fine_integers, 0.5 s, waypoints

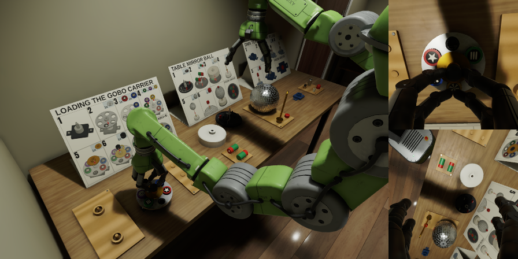R 648 38 369, 0 2 -100, 70 71 1, 126, tips 18 -74 147, 18 74 147, -18 74 147, -18 -74 147. L 473 463 75, 0 0 -100, -29 96 0, 20, tips 19 18 147, 18 -18 146, -18 -8 143, -18 8 143. Base. Camera -61 517 699, 74 -29 -61, -35 -94 2
64801,3757,36918,-11860,-29023,-251,12610,1842,-7383,14668,1842,7365,14673,-1842,7365,14673,-1842,-7365,14673,47321,46308,7480,-4613,31059,-20,1997,1904,1786,14686,1842,-1811,14623,-1842,-830,14325,-1842,794,14327,0,0,0

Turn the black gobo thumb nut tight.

64856,3783,36915,-11860,-29022,-251,12610,1842,-7381,14668,1842,7362,14674,-1842,7362,14674,-1842,-7362,14674,46784,44314,7464,13365,28458,-30,437,1828,1159,14474,1942,-1108,14441,-1842,-1079,14436,-1842,1043,14438,-19,37,5
